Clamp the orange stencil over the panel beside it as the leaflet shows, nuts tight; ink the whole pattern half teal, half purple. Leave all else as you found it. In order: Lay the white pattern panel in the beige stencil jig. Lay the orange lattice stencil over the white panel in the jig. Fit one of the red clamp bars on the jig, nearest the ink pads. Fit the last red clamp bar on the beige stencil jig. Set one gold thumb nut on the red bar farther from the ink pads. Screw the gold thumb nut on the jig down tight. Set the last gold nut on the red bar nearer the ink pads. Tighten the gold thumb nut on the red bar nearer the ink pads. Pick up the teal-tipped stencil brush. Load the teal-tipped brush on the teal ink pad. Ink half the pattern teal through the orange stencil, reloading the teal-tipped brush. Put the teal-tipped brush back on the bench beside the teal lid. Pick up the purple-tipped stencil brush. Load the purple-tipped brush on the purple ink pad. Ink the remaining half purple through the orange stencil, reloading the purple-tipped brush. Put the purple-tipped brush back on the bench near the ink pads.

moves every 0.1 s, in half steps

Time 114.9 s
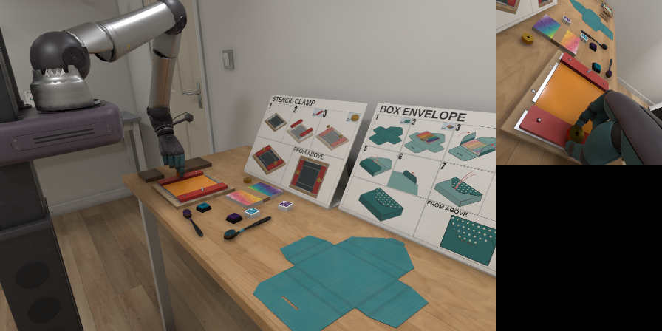C518 R433592524501600500546499411012t517528624i515565625m507545562r490543556l478542551e446468507

Rt500497500i500503500
Rt501495500i500504500
Rt500494500i500506500m500499504r500498503l500499503
Rt499496500i500506500m500499506r500499503
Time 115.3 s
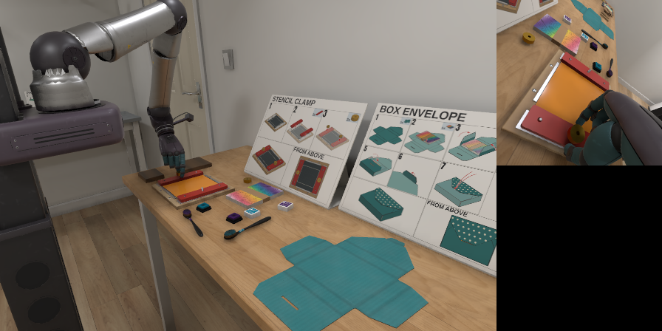C518 R433592525500600500546500411020t517522624i515570625m506544564r490542557l478541552e446468507

Rt498498500i500503500m500500506r500498506l501498506
Rm500500506l500499504
R499498498500482500500t499500500m500500506l500500503
R499498498500458500500r500500502l500500502
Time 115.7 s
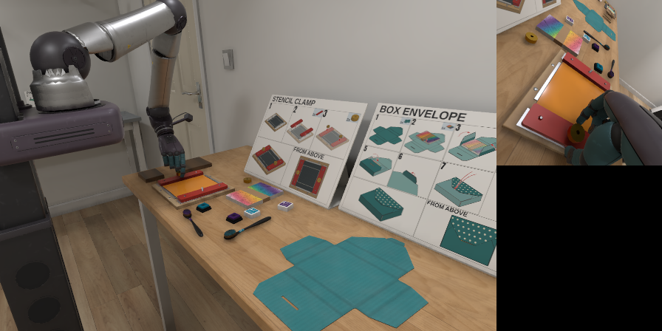C518 R432592525500600500550500414022t515521624i515572625m507544572r490541562l478540557e445468507

R499498498500422500500r500500502
R499498496500392498500r500500502
R500498498500374498500r500500502l500500501
R499498498500366500500m500500501
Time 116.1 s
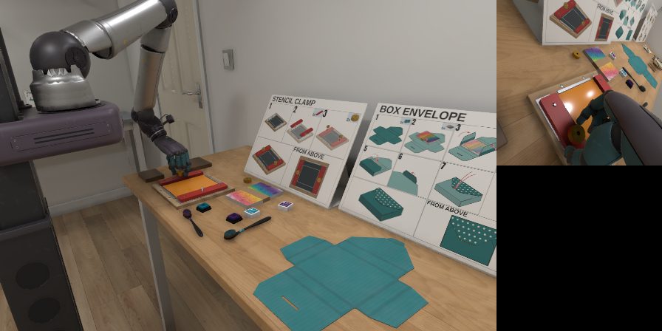C518 R433592525500600500592500461022t515521624i515572625m507544574r490541565l478540559e439463509

R499498498500364500500r500499501e473466499
R499498498500364500500r500499501l501499501
R499498498500364500500
R497498497500366500500
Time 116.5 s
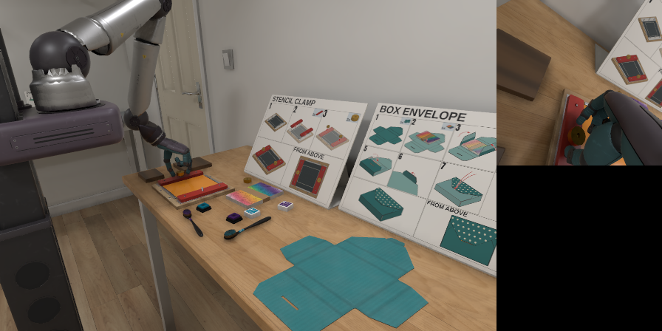C518 R433592525500600500591500541022t515521624i515572625m507544574r490540566l479539560e436457508

R495498495500368500500e569496454
R497500495502370500500e610504425
R499498498504370501500e626504402
R499498498503370503500e621504386
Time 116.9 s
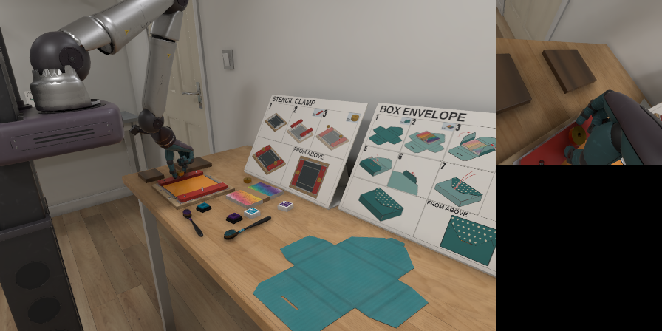C518 R432592525500600499535501594022t515521624i515572625m507544574r490540566l479539560e450457498

R499498498502374500500e617508373
R501498496502380500500
R503498495502386500500
R506500493502396500500
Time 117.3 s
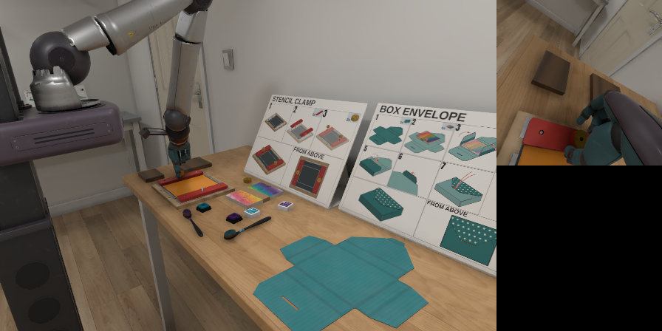C518 R430592524499600499463500593022t515521624i515572625m507544574r490540566l479539560e469459477

R513500497500408498500e616648292
R520498501503414497500e586676313
R517494504502406499500
R508494502502390500500
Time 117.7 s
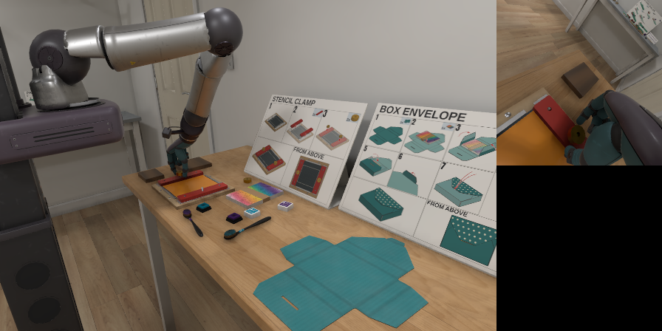C518 R433592524501600500419501559022t515521624i515572625m507544574r490540566l479539560e485485447

R500496500500374502500
R499498498500366502500t500502500e488570571
R497498497500380502500t500505500i500490500
R497498497498402501500
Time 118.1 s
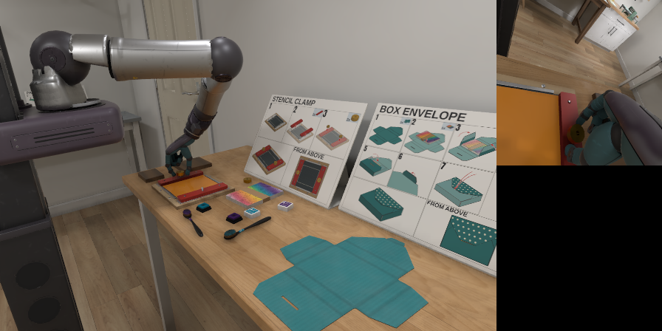C518 R433592525500600501401500488017t515524624i515568625m507544574r490540566l479539560e484500454

R498496500498436501500t500504500i500496500
R499498498498468500500t499504500i500501500
R500498498500506500500t501509498i502489497m500500499r500500499l500500499
R500500498500538500500t502525491i504473490m500500497r500500497l500500498
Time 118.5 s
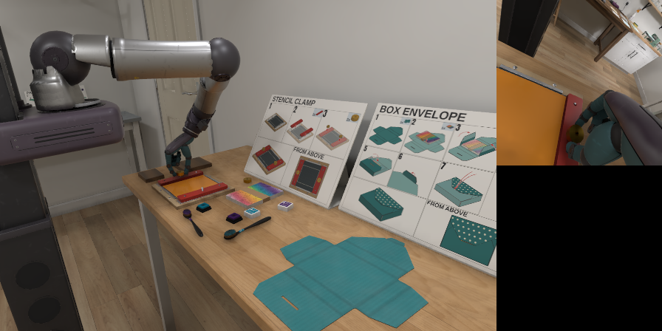C518 R432592525500600500404500473012t515527624i515565625m507544574r490540566l479539559e482500462

R499500498500574500500t505538482i508461480l501500497e516498430
R499498496500604500500t505540480i508460478m500500497r500500497
R499498496500626500500i509460478m500500497r500500497l501501497
R499498496500634500500t505539481i508461479m500500497r500500497
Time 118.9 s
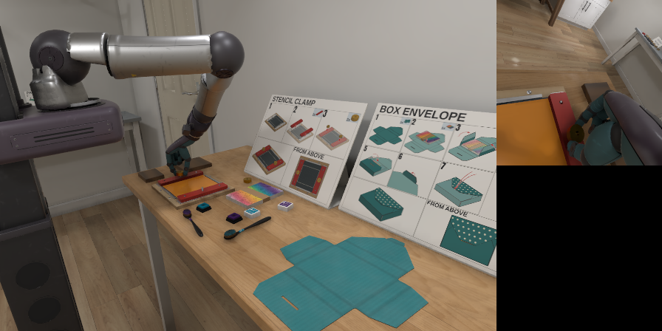C518 R433592525501600500406501534010t514529624i515564625m507544570r490540562l479539556e485497449

R499498498502624500500t505536483i507462481m500500497r500500497l500500498
R497500497502606500500t505534485i507465483m500500497r500500497l500500498
R493500496501590502500t505530488i506468486m500500497l500500498
R492498498501586502500t505526490i504472488m500500497r500501498l500501498e409334681
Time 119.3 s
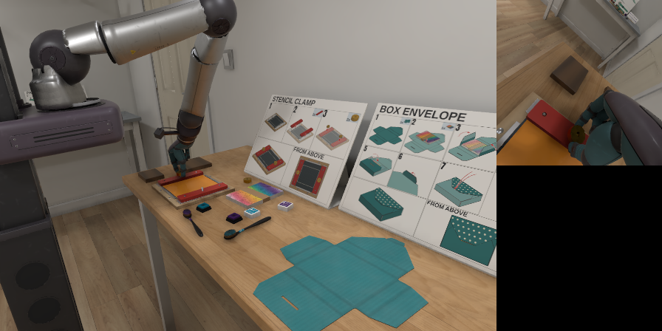C518 R432592524500600499444500583011t511528624i515563625m507544566r491540559l479540553e482475454

R494496499501596502500t507525491i505475490m500500497
R500496500500608498500t510524492i503478492r499501499l500501499
R502496500501620496500t514527491i498478491m500501498r499501499l500501499
R506496501500626494500t515537484i497474486
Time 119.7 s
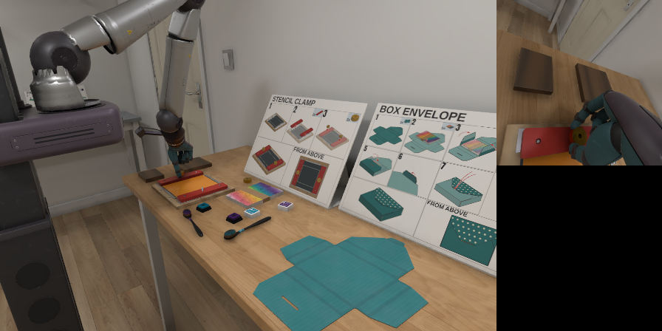C518 R432592525498600500506500600009t512527624i523558624m507544563r490541557l478541552e464458484

R508498500499632496500t513536485i499474486r500501499l500501499e417508601
R505498497497634495500t511532487i498475487r500501499e419514591
R506498493497636497500t508528490i501479491e423514577
R502498490499636498500t502520493i502485494m500500499r500501499e434516564
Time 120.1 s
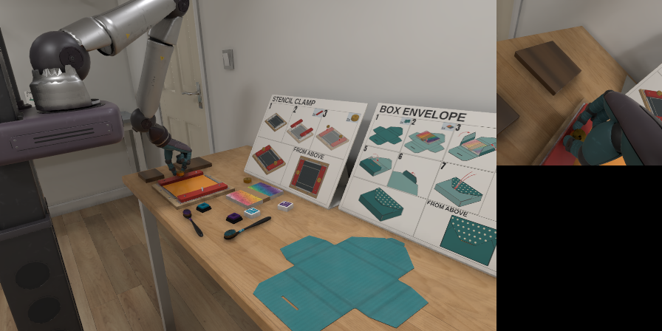C518 R432592526499600501576500565000t526538621i519557624m507545563r490542556l478542551e450459500

R501498486499638498500t496510497i500490496r500501499e456522545
R498500483498638500500t491496502i498495498e478530530
R496500483496638501500t491494503r500501500e498536518
R492500482497638503500t492494502i500495498e515542508
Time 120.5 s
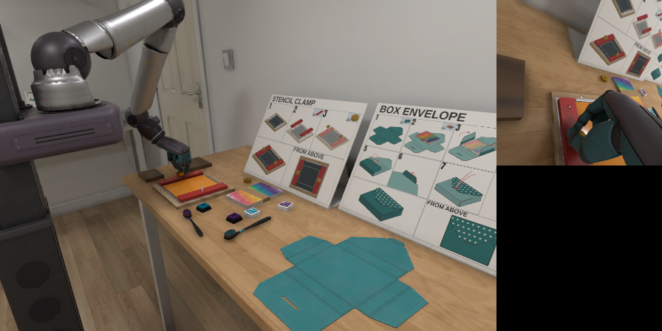C518 R434592526501600502599499487000t525543620i517557624m507545562r490543556l478542551e445464506

R490500483497638503500t492492503i500497499m500500501
R487502484497636503500t491490503i499499500
R484502488499618504500t491490503i499500500
R484502490499596504500t491489503i499500500m500500501r500500501l500500501
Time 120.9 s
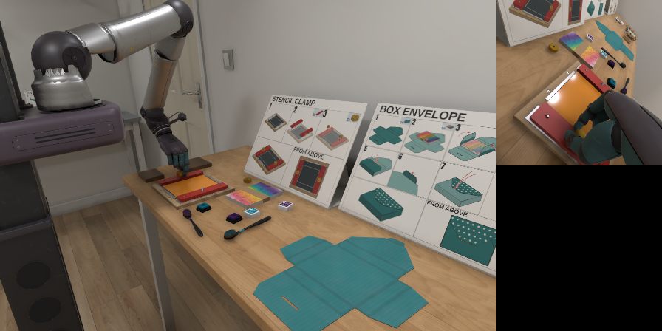C518 R435591525502600501567499426000t526539621i516561625m507545563r490543556l478542551e450470505

R485502492499560504500m500500502r500499502
R487502495499530504500t491501500i500494498m500499503l501499502
Rt494511497i501487496m500500502
Rt499520493i503481493m499500500l501500500
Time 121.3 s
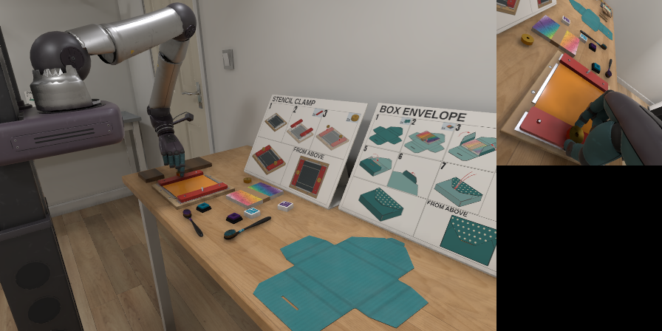C518 R433591524501600500545499411011t520528624i515564625m507544565r490542558l479541553e452473504

Rt500525491i504476491m500501498r499501499
R499498498500500500500t501529488i505472488l500501499
Rt500528489r500501498
Rl500500499
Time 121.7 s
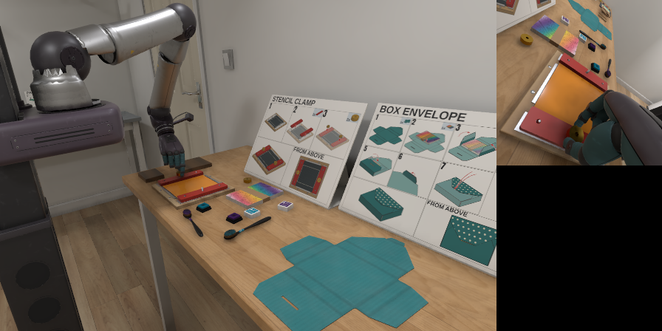C518 R433591524501600499544499410010t522530623i517564625m507545563r490543557l478542552e452473504

hold
R500498498500500500500
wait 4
Rt500516495i501484495
Rt500502500i500498500
Rt500498500i500502500
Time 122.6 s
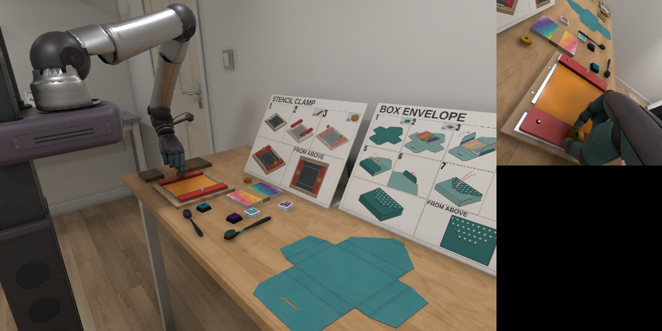C518 R433591524501600498544498410011t523529624i516564626m507545563r490543556l478542551e452473504

Rt500496500i501504500
R500500498t498494500i500506500m500499502r500499502l500499501
Rt495493500i500506500m500499505r500497503
Rt494496501i499504500m500498507r500498506l501498505
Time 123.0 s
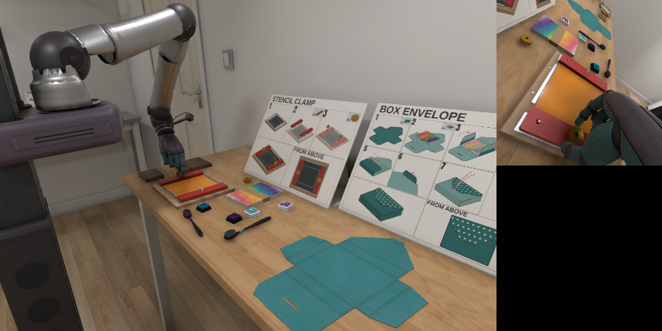C518 R433591524501600499544498410020t521523624i517571626m507544565r490542558l478541552e452473504

Rm499499507r500500504
R499500498502488500500t497500500i499500500m499500505r500500503l500499503
R498500500503466503500t498501500m500501504r500500502l500500502
R498500500501436502500r500500502
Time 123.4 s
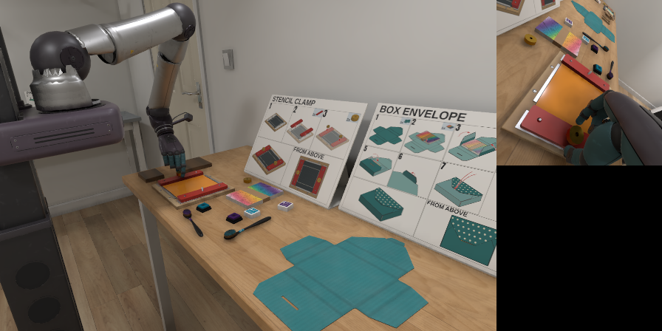C518 R433592524500600500551500414022t516521624i516572626m506543573r490541562l478539556e452473504

R499500498502402500500m500500501r500500502l501500502
R499500498500380498500r500500502
R499498498500368498500l500500502
R498498500500364500500r500500502
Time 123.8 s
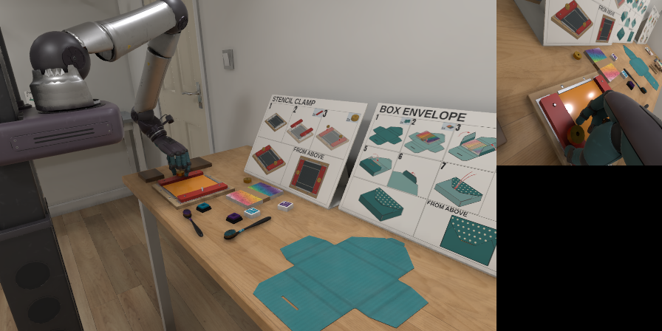C518 R433592524500600500593500463021t515522625i516572626m506544574r490541565l479539558e446467506

R498498500500362500500r500499501
R499498498500364500500e500466485
R497498497500364500500
R497498497500364500500
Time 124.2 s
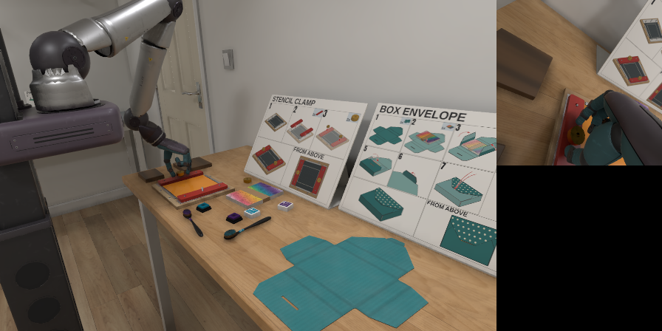C518 R433592525500600500590500543021t515522625i516572626m506544574r490540566l478539559e445460504

R497498497502366500500
R499498498502368500500e567484432
R499500496502370500500e589492409
R499500496502370500500e611506377
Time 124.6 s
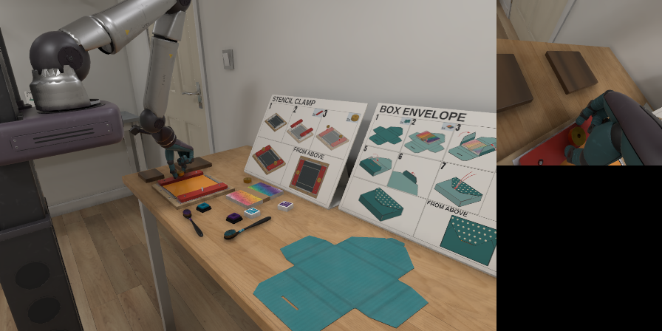C518 R432592525500600499531501595021t515522625i516572626m506544574r490540566l478539559e454457494

R501498496502372500500e625524348
R503498495502374500500
R507500496502384500500
R515500498500394498500e608650302
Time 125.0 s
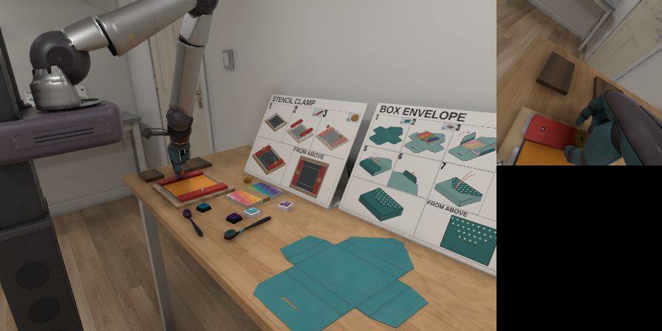C518 R430592524499600499456500590021t515522625i516572626m506544574r490540566l478539559e475464468

R520498501503400497500e575660340
R514494503504392499500e541650403
R506494501501380502500
R500496500500370502500
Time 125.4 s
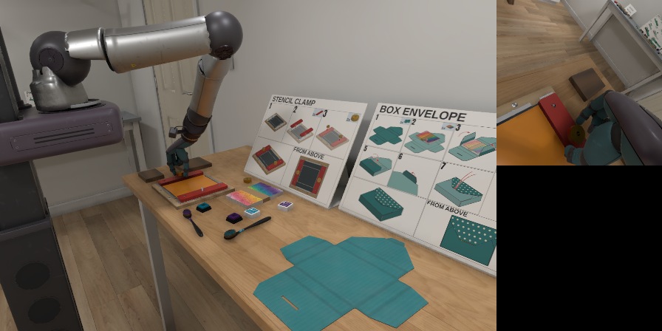C518 R433592524501600500410501544021t515522625i516572626m506544574r490540566l478539559e485489448

R498498500500370502500t500506500i500495500
R498498500500388502500i500499500
R498498500498414501500t500506500
R499498498498450500500i500499500
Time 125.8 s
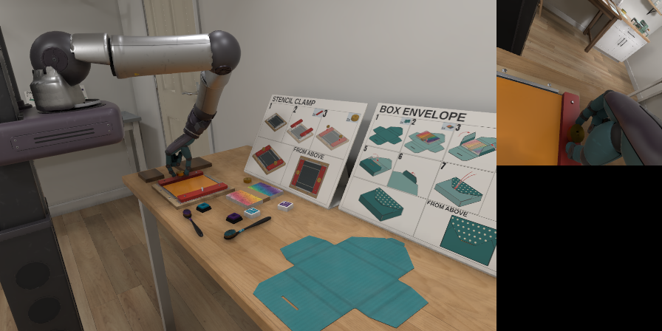C518 R433592524500600501403500477015t515527625i516570626m506543574r490540566l478539559e482496461

R498498500498482500500t500511497i501486497m500500499r500500499l501500499
R499498498500518500500t502526490i503472490m500500497r500500497l501500497e504506484
R499498498500552500500t504539481i506462481m500500497
R499498496500588500500t505541479i508462480m500500497r500500497
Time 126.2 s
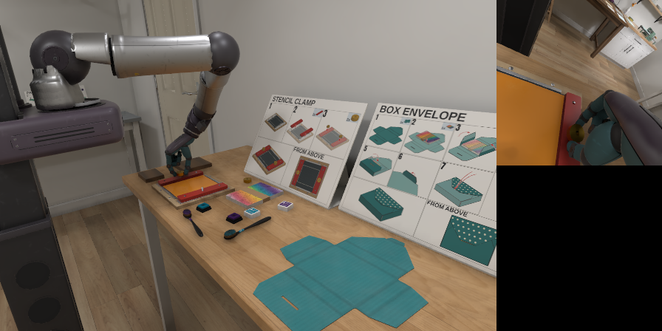C518 R433592525500600500402500480010t514529624i515565625m506543571r490540563l479539557e482496461

R499498496500614500500t507541479i508461480m500500497r500500497l500500498
R499498496500630500500m500500497l500500498
R497498495502636500500t509539480i507462480m500500497r500500497l500501498
R495498497502628500500t509537482i507464482m500500497r500500497l501501498
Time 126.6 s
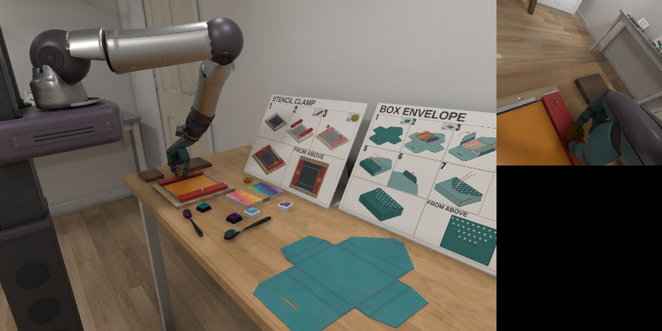C518 R433592525501600499413501550009t512531624i516565625m506544568r491540560l479540555e485487449

R493498496501618502500t508534485i506467485m500500497l500501498
R490498498501614504500t508531487i505470487m500500497r500501498l500501498e416346660
R494496499503620503500t509530488i505473489e393380681
R498496500502628499500t511527490i504478492m500501498r499501499l500501498
